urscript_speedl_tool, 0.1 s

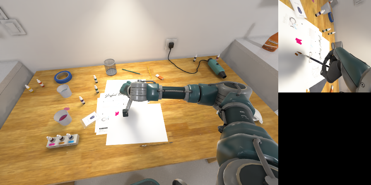R -44 539 428, 26 88 40, -84 1 54, 0, tips 18 36 106, 19 53 108, 7 44 64, -11 42 58, -22 41 52. Base. Head -17 50. Camera 614, 0 77 64, 100 0 0

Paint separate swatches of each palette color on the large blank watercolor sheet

speedl(in_tool([-0.058, -0.001, 0.026, 0.00, 0.00, 0.00]), a=5)
rq_move(255)
set_thumb([0.000, 0.000, 0.000])
set_index([0.000, 0.000, 0.000])
set_middle([0.000, 0.000, 0.000])
set_ring([0.000, 0.000, 0.000])
set_little([0.000, 0.000, 0.000])
set_base([0.000, 0.000, 0.00])
set_head([0.00, 0.00])
